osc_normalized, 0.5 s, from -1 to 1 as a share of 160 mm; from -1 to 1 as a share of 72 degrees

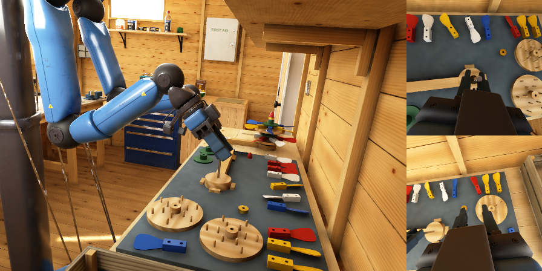R 505 -371 215, 64 -23 -73, -34 -94 0, 36. L 556 -159 132, 48 -38 -79, -62 -78 0, 19. Base. Camera 321 -977 432, 19 94 -27, 98 -18 8

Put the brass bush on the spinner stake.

[0.000, 0.000, 0.000, 0.000, 0.000, 0.000, 0.23, -0.003, 0.000, -0.370, 0.000, 0.000, 0.000, 1.00, 0.000, 0.000, 0.000]
